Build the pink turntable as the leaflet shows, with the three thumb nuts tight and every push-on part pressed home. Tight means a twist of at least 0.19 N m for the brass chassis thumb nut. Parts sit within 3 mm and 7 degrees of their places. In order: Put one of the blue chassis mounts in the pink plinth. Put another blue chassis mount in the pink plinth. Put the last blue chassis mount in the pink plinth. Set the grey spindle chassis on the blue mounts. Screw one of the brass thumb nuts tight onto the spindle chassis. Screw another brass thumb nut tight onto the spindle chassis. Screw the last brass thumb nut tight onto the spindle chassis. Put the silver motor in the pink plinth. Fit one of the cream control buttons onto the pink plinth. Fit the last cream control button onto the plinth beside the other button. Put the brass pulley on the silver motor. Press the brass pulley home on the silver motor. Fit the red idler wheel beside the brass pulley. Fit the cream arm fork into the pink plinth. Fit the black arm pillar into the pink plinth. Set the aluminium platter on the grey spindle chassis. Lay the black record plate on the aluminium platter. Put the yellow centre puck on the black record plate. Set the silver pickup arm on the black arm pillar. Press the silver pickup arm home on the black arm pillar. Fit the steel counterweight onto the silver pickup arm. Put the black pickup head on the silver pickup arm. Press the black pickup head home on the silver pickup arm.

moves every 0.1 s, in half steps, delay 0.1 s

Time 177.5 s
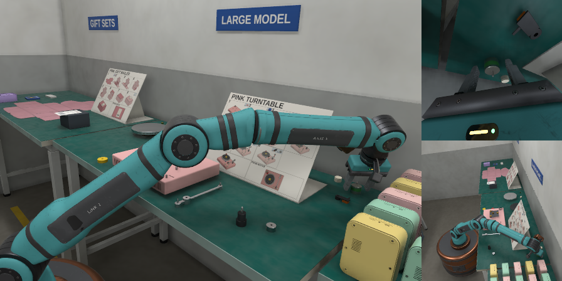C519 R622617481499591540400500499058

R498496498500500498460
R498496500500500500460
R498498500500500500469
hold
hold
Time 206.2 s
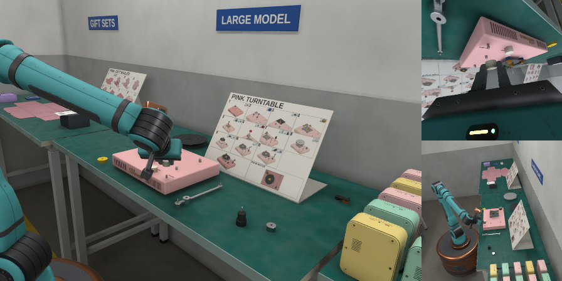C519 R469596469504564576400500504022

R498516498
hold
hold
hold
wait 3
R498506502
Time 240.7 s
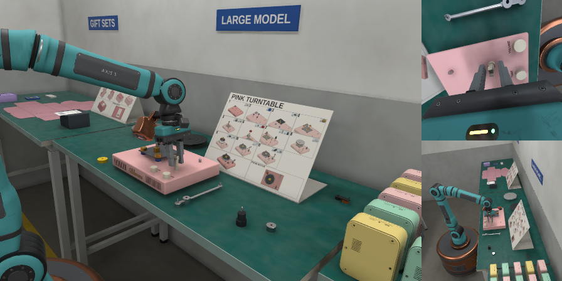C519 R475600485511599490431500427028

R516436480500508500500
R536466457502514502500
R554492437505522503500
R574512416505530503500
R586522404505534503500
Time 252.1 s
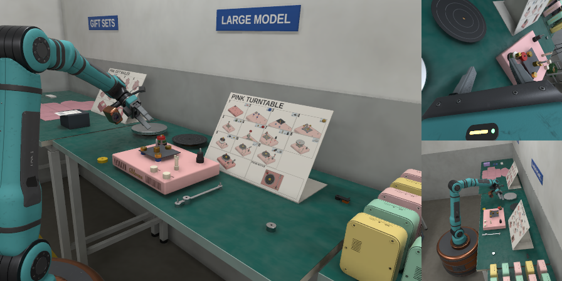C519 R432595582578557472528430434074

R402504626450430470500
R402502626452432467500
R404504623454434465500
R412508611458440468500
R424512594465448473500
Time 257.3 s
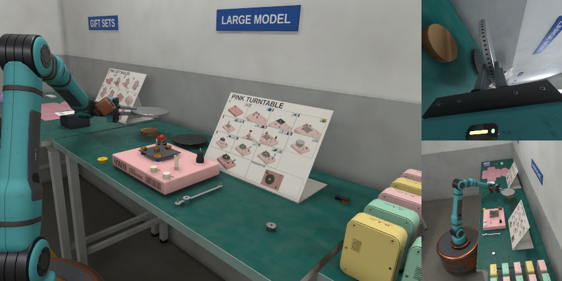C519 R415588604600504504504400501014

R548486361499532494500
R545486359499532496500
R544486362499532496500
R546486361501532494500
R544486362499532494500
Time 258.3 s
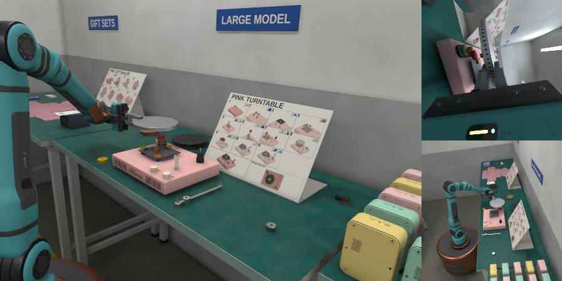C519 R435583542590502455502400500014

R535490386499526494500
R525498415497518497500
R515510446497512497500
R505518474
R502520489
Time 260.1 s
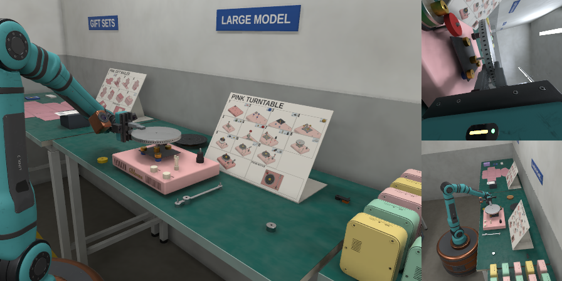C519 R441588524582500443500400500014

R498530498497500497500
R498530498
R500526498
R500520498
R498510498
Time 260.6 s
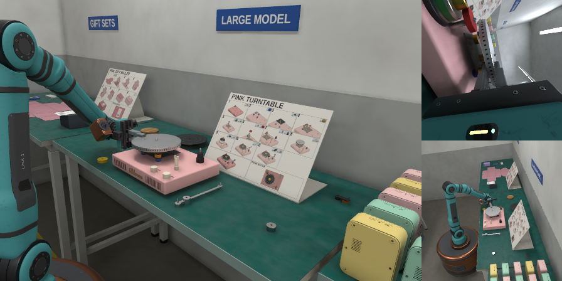C519 R441596525582500443500400500014

R498502498
hold
hold
R498496498500500500510
R498496498500500500507
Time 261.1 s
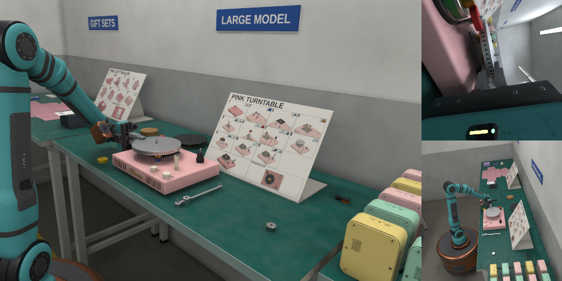C519 R441597525582500443500400500024

hold
hold
R498498498
R489496504
R476496513
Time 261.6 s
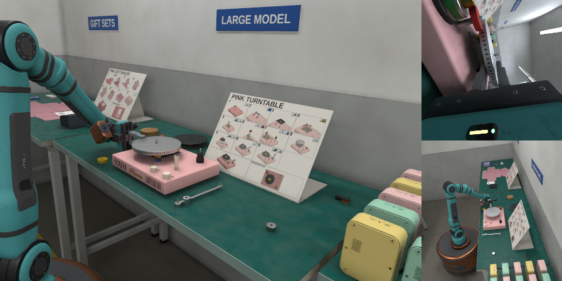C519 R440597525582500443500400500021

R460496525
R451492531500500500540
R459478529500498500540
R479464525500498500537
R503472540503492503500
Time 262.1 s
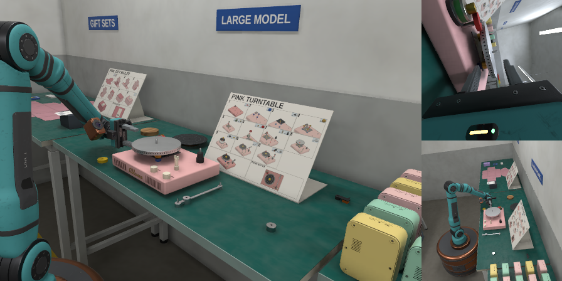C519 R432594531582500443500400501065

R518488566503488505500
R532506601504480509500
R542516628504474511500
R548518647505470513500
R550520655505468515500
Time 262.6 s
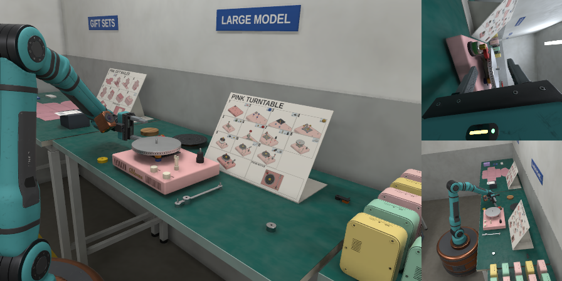C519 R440595554590508456508400498066

R550520657507468515500
R548520655507466515500
R544518646507468513500
R539518631504472511500
R529518598504478509500
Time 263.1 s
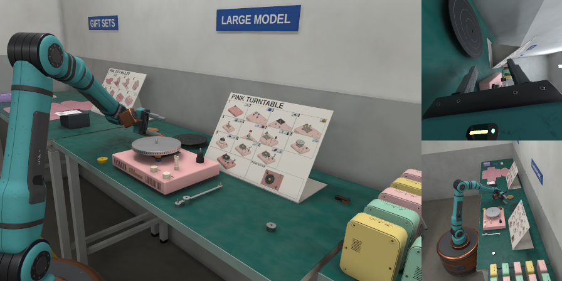C519 R451600588596519478519402497066

R520520565504484507500
R509514531
R503506512
hold
hold
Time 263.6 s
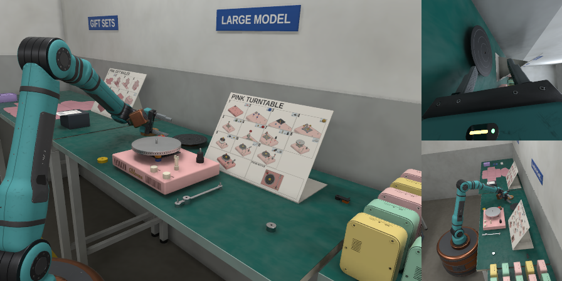C519 R454603596596523485523403496066

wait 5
R502508498
R507518496
R521526495
R536526494
R541516493
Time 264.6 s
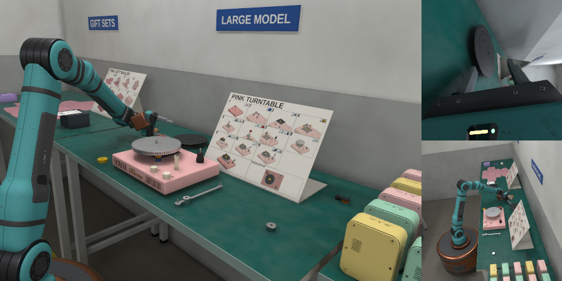C519 R458608596596523485523403496066

R539506492
R523498495
R511498496
hold
hold
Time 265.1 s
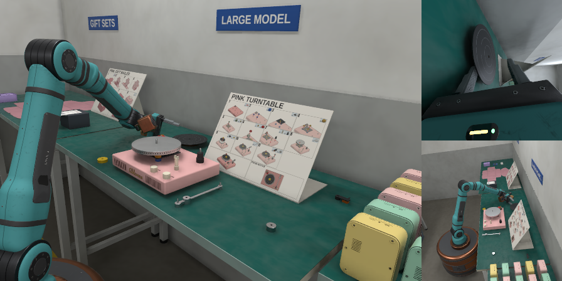C519 R463609595596523485523403496066

R498496498500498500460
R498496498500498500460
R498496498500500500460
hold
hold
R500496498
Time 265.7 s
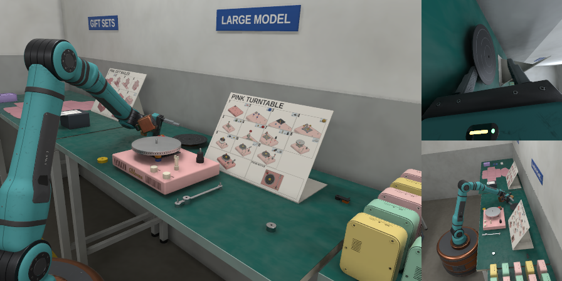C519 R463609595596523485523403497058

R500496498500500498460
R500496498500500498474
hold
hold
hold
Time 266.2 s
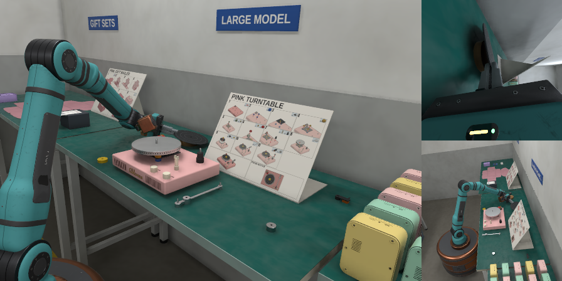C519 R464609595596522485522403497002

hold
R496484499499500496500
R494468499500500492500
R490442500498500480500
R487422499498500470500
R489414496496500470500
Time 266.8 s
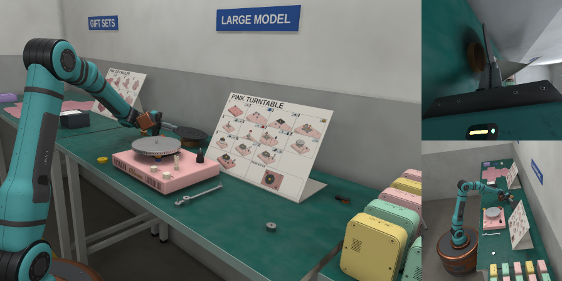C519 R462601595598513485513401498002

R489418488497500478500
R486440464499504488500
R479462439501506496500
R472478410500510500500
R466484389500512502500
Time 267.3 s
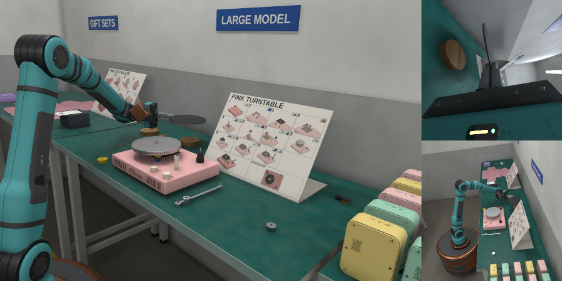C519 R459589586598504482503400499002

R463484375500514502500
R462486373500514502500
R462484373500516502500
R462486373501516504500
R462486371501516504500
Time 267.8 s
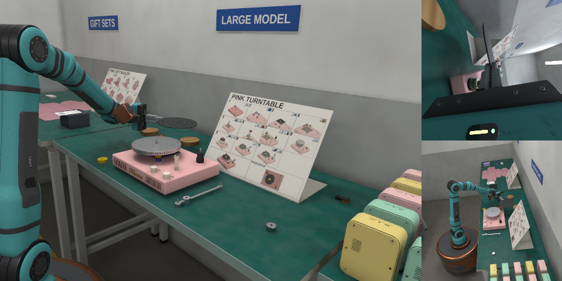C519 R450586559596505472505400498002

R462486371501514504500
R462486371500514502500
R463484375500514502500
R466486389500514502500
R471490406500512502500
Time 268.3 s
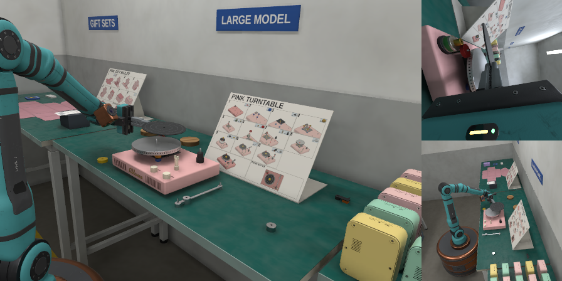C519 R441583531592508462507400497002

R480502437
R488514462500506500500
R494520483
R496520493
hold
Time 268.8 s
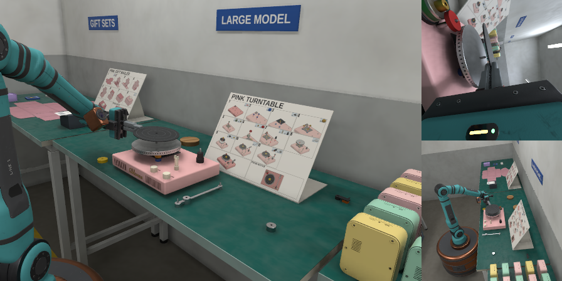C519 R439586522590508458507400497002

R498502498
hold
hold
hold
R500498498
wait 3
R500504498
R500512498
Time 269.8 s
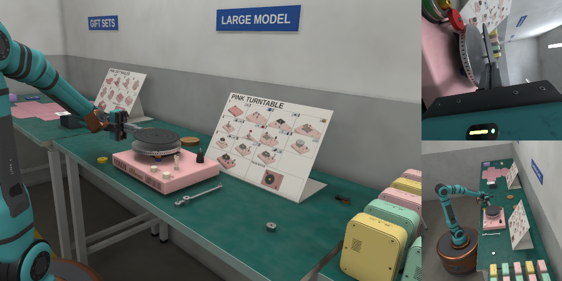C519 R439587522590508458508400497002

R500516498
R500516498
R500510498
hold
hold
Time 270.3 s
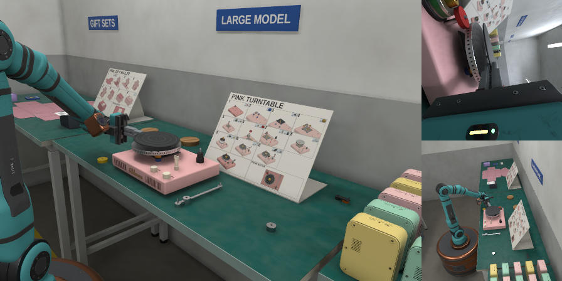C519 R439590522590507458507400497002

R500500498502498502500
hold
hold
R498500498
hold
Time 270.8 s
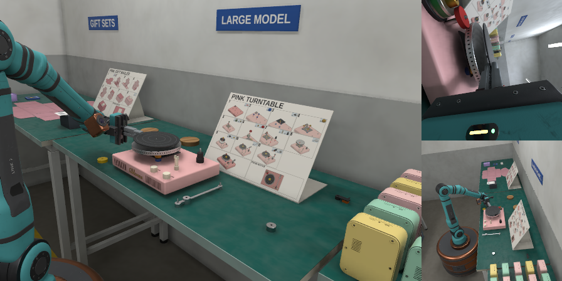C519 R439590522590508458507400497002

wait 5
R498498498
hold
hold
R500498498500500500511
hold
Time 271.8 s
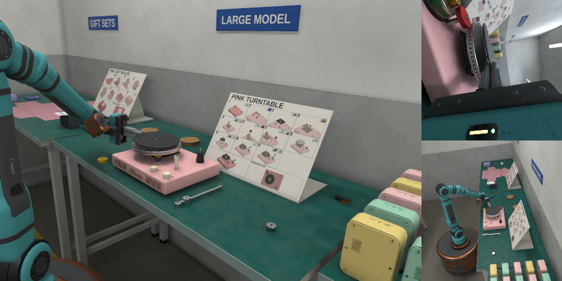C519 R439591522591509459508400496008

hold
R498498498
R492498500
R481498506
R466496512
R451496519
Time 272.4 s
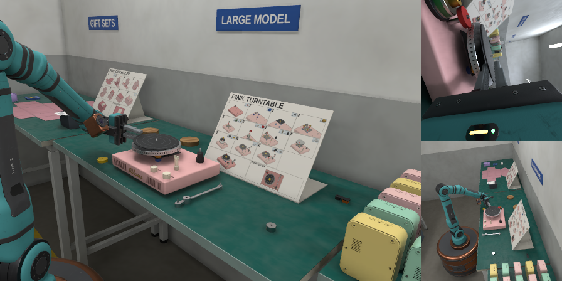C519 R438591523591509459508400496013

R449488519
R460474515502500502500
R473470506508506507540
R477484499517510515540
R472508496528518527540
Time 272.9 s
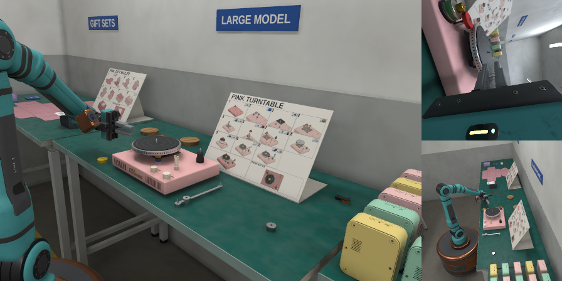C519 R428587527590512457510401493026

R464526494543526538527
R456538493552532544500
R450542495559538546500
R446544495562540548500
R444542498564544548500
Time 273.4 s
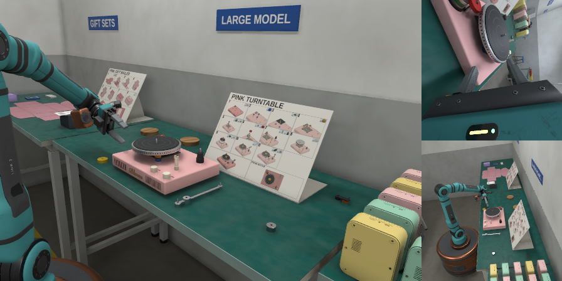C519 R420594526570553451531417454064

R445540500563546546500
R446538504563548544500
R446536506563550544500
R446534506562552542500
R448530507558552541500
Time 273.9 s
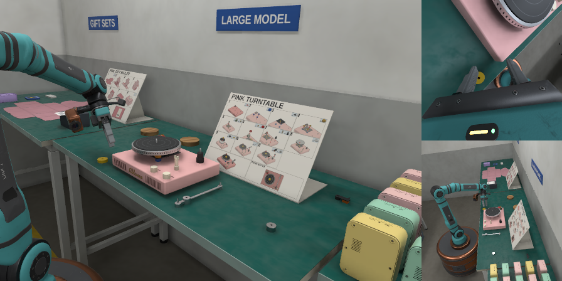C519 R408604527529590469527461412064

R454526506551548536500
R464524506541538530500
R474524504531528522500
R484522501519518512500
R492514500510508506500
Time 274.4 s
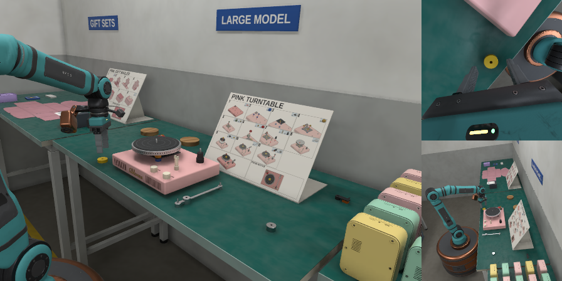C519 R399610529502600497501497400064

hold
hold
hold
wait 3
R498510498
R498524498
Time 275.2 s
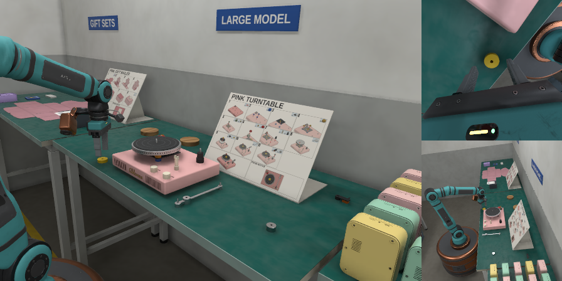C519 R399611529500600500499500400064

R500538498
R500542498
R500532498
R498516500
hold
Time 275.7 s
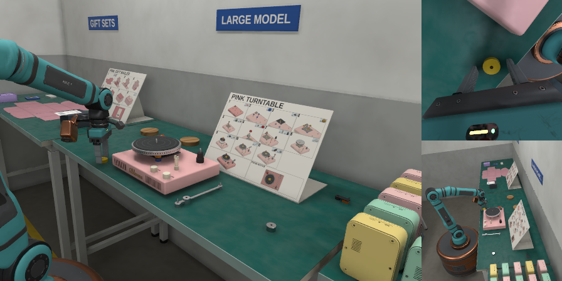C519 R399619529500600500499500400064

hold
R498498498500500500460
R498498498500500500460
R498498498500500500460
R498498498500500500463
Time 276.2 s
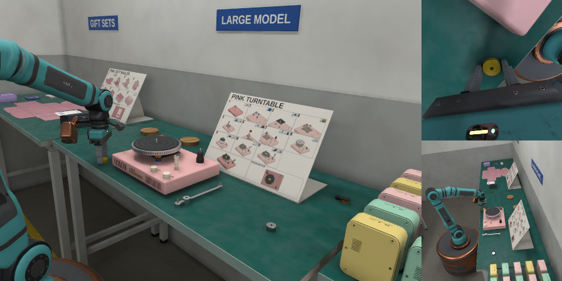C519 R399619529500600500499500400037

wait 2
R500486498
R502470500502502500500
R510440498502510500500
R520418498500524500500
R540410497500546498500
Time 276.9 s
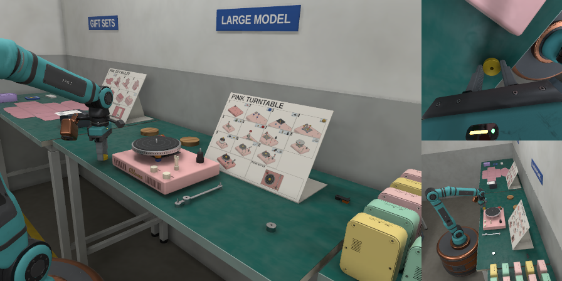C519 R400615529500600500497500400037

R561418497500564498500
R577436496500580498500
R585450494500588500500
R586460490500592498500
R587460487500592498500
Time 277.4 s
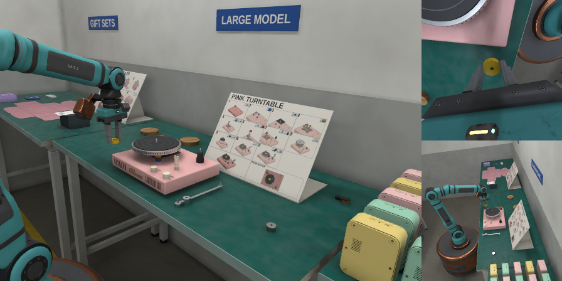C519 R415597528499600500443500418037

R586462483500592498500
R586462479500592498500
R585462475500592498500
R583462470500590498500
R585462467500590498500
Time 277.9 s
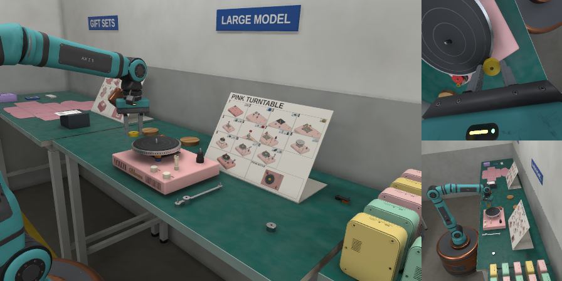C519 R433590524499600500405499470037

R583464468500588498500
R571470470500578498500
R558482475500562498500
R537502482500542498500
R522520489500524498500
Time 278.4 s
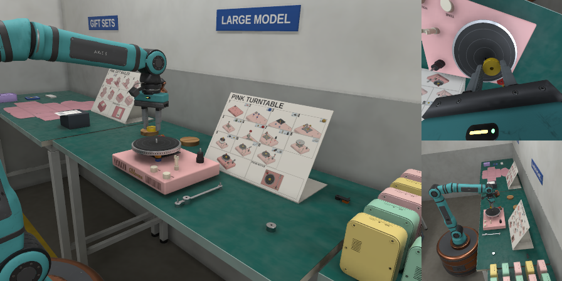C519 R451583517500600500407500536037

R509526494
R502524498500504500500
R498514498
hold
R498500498
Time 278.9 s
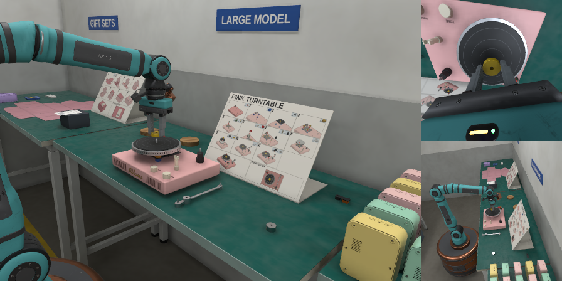C519 R453588516500600500410500543037

hold
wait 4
R498504500
R498510500
R498518500
R500522498
